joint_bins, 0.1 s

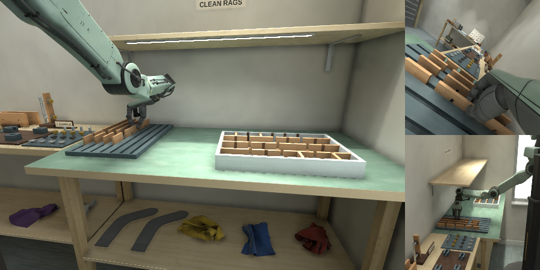R joints -54 47 45 49 -95 -92, 313 607 55, -17 10 -98, -84 50 20, 4, tips 19 44 149, 31 66 150, 7 66 150, -13 46 70. Torso joints 620. Base. Camera 255 -464 295, 35 89 -28, 93 -37 -2

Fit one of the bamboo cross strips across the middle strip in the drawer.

128 128 131 128 126 130 0 128 128 128 128 128 128 128 128 128 128 128 128 128 128 128 128
